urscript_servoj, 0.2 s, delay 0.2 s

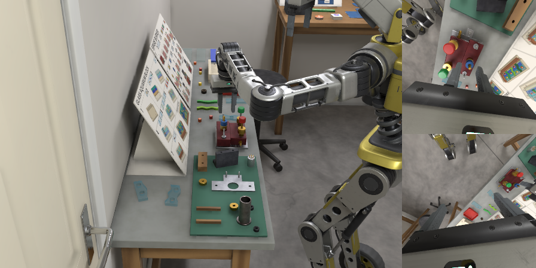R joints 132 7 -91 84 -49 98 -101, 339 36 363, 0 0 -100, 0 100 0, 110. L joints 80 65 -73 103 88 -98 -7, 430 326 131, 0 0 -100, 70 72 0, 34. Torso joints 415. Camera -366 1484 889, 53 -67 -52, -78 -62 1
servoj([2.3085, 0.1250, -1.5942, 1.4619, -0.8468, 1.7080, -1.7605]) # right
rq_move(0) # right
servoj([1.3884, 1.1345, -1.2718, 1.8036, 1.5276, -1.7184, -0.1190]) # left
rq_move(176) # left
set_torso([0.415])

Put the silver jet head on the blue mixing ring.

servoj([1.3363, 1.4593, -1.2274, 2.0746, 1.6039, -1.6827, -0.1610]) # left
